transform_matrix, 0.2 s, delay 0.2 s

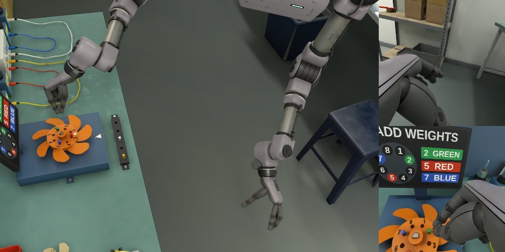R 447 -604 970, 42 17 -89, 15 -98 -12, 0, tips 14 42 124, 21 51 126, 5 44 69, -11 41 62, -27 39 56. L 511 122 751, 63 -32 -71, -49 -87 -4, 96, tips 15 12 123, 26 -105 124, 5 -106 125, -16 -106 122, -40 -102 103. Base. Camera 1168 -57 1978, -61 -9 -78, -25 96 8
right matrix: 0.895 0.150 0.420 0.447 0.083 -0.981 0.174 -0.604 0.438 -0.121 -0.891 0.970; gripper: 0.000; thumb: 0.014 0.042 0.124; index: 0.021 0.051 0.126; middle: 0.005 0.044 0.069; ring: -0.011 0.041 0.062; little: -0.027 0.039 0.056
left matrix: 0.604 -0.488 0.631 0.511 -0.370 -0.872 -0.320 0.122 0.706 -0.040 -0.707 0.751; gripper: 0.096; thumb: 0.015 0.012 0.123; index: 0.026 -0.105 0.124; middle: 0.005 -0.106 0.125; ring: -0.016 -0.106 0.122; little: -0.040 -0.102 0.103
base: 0.000 0.000 0.000

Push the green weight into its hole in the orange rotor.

right matrix: 0.896 0.154 0.417 0.434 0.084 -0.980 0.180 -0.595 0.436 -0.126 -0.891 0.999; gripper: 0.012; thumb: 0.015 0.026 0.124; index: 0.022 0.066 0.126; middle: 0.005 0.044 0.074; ring: -0.011 0.040 0.067; little: -0.027 0.038 0.059
left matrix: 0.604 -0.487 0.631 0.511 -0.370 -0.873 -0.319 0.122 0.706 -0.041 -0.707 0.751
